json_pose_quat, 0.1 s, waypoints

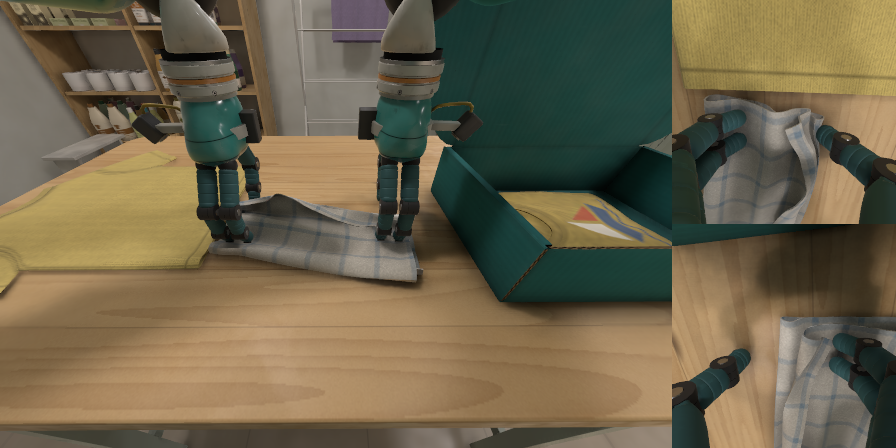R 456 -72 19, 2 -1 -100, -100 4 -2, 71, tips 0 -39 146, 12 50 145, -12 49 146. L 445 126 19, 2 0 -100, 100 0 2, 61, tips 0 37 145, 12 -41 146, -12 -41 146. Base. Head 0 40. Camera 192 0 210, 77 0 -64, 0 -100 0
{"right": {"position": [0.456, -0.072, 0.019], "rotation": [0.005, -0.693, 0.721, -0.011], "gripper": 0.071, "thumb": [0.000, -0.039, 0.146], "index": [0.012, 0.050, 0.145], "middle": [-0.012, 0.049, 0.146]}, "left": {"position": [0.445, 0.126, 0.019], "rotation": [0.005, 0.709, 0.705, 0.008], "gripper": 0.061, "thumb": [0.000, 0.037, 0.145], "index": [0.012, -0.041, 0.146], "middle": [-0.012, -0.041, 0.146]}, "base": [0.000, 0.000, 0.000], "head": [0.000, 0.698]}

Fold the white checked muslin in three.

{"right": {"position": [0.463, -0.073, 0.016], "rotation": [0.010, -0.694, 0.720, -0.015], "gripper": 0.058, "index": [0.012, 0.036, 0.147], "middle": [-0.012, 0.035, 0.146]}, "left": {"position": [0.452, 0.126, 0.016], "rotation": [0.010, 0.709, 0.706, 0.012], "gripper": 0.041, "thumb": [0.000, 0.024, 0.143], "index": [0.012, -0.030, 0.145], "middle": [-0.012, -0.030, 0.146]}, "head": [0.000, 0.686]}
